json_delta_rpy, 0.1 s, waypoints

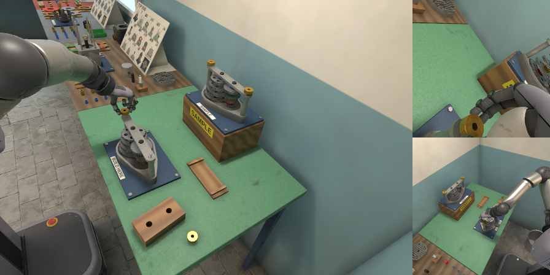R 459 -15 150, -1 0 -100, 99 14 0, 23, tips 13 21 104, 20 56 105, 5 57 105, -8 36 47. Base. Camera 301 -685 636, 46 59 -67, 84 -54 10

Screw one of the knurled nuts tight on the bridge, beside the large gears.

{"arm": {"position": {"x": -0.1, "y": -0.1, "z": -5.5}, "rotation": {"roll": -0.2, "pitch": -0.5, "yaw": 0.1}, "grip": 0.11, "thumb": {"thumb_x": 0.8, "thumb_y": 11.3, "thumb_z": -2.5}, "index": {"index_x": -1.0, "index_y": -6.4, "index_z": -2.0}, "middle": {"middle_x": -0.1, "middle_y": -5.6, "middle_z": -1.9}, "ring": {"ring_x": 0.0, "ring_y": -0.9, "ring_z": 0.8}}, "base": {"forward": 0.2, "left": -0.1, "turn_left": 0.0}}
